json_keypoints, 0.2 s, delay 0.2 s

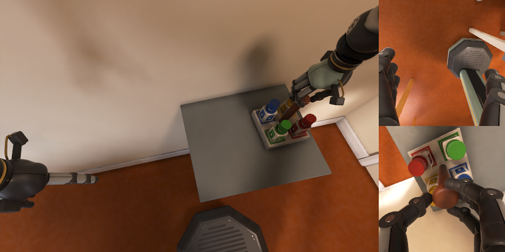R 522 -325 218, 1 1 -100, 30 95 1, 37, tips 0 -23 144, 23 13 143, 0 32 147, -23 14 144. L 411 380 278, 0 0 -100, 0 -100 0, 126, tips 0 76 145, 23 -74 147, 0 -74 147, -23 -74 147. Base. Camera 295 65 707, 41 -4 -91, -22 -97 -6
{"right": {"points": [520.8, -326.0, 337.7, 513.6, -352.0, 217.4, 530.5, -297.6, 218.1], "thumb": [0.0, -22.6, 144.3], "index": [23.0, 13.2, 143.5], "middle": [0.0, 32.1, 147.4], "ring": [-23.0, 13.7, 143.7]}, "left": {"points": [411.1, 380.5, 397.5, 410.9, 307.3, 277.6, 410.9, 453.4, 277.4], "thumb": [0.0, 75.7, 144.9], "index": [23.0, -74.1, 146.5], "middle": [0.0, -74.1, 146.5], "ring": [-23.0, -74.1, 146.5]}, "base": [0.0, 0.0, 0.000]}

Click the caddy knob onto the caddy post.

{"right": {"points": [521.1, -326.6, 335.0, 510.4, -362.9, 214.7, 533.6, -288.7, 215.4], "thumb": [0.0, -35.6, 144.3], "index": [23.0, 39.7, 145.6], "middle": [0.0, 39.3, 146.9], "ring": [-23.0, 38.3, 146.8]}, "left": {"points": [411.5, 380.2, 397.5, 411.2, 307.0, 277.6, 411.2, 453.1, 277.4]}, "base": [0.0, -0.1, 0.000]}
